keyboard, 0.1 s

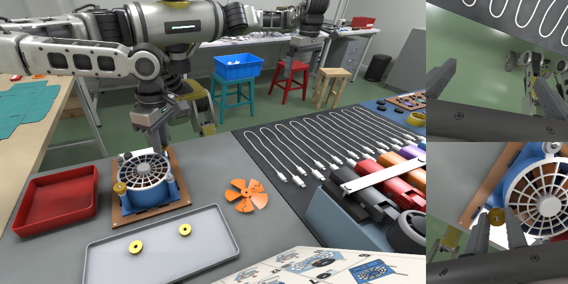R -133 329 421, -1 100 0, -35 0 -94, 22. L 319 251 763, 0 100 0, -88 0 -47, 110. Base. Camera 1223, 0 60 80, 100 0 0

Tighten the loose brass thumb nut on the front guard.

R> e12 x22
